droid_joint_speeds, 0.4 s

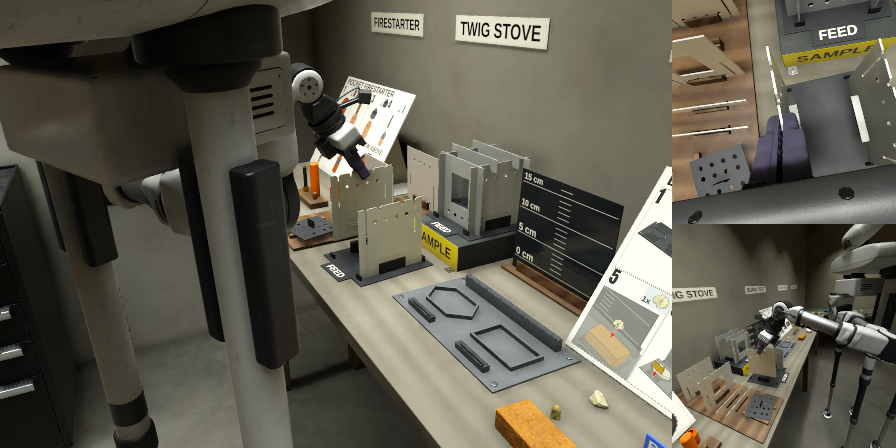R joints -92 83 74 120 92 75 -6, 693 185 178, 49 -20 -85, -37 -93 0, 2. Torso joints 655. Base. Camera -136 -484 520, 68 62 -39, 65 -75 -4

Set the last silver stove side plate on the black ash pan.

[-0.01, -0.02, 0.03, 0.01, 0.03, -0.02, 0.01, 1.00, 0.000, 0.000, 0.000, 0.000]
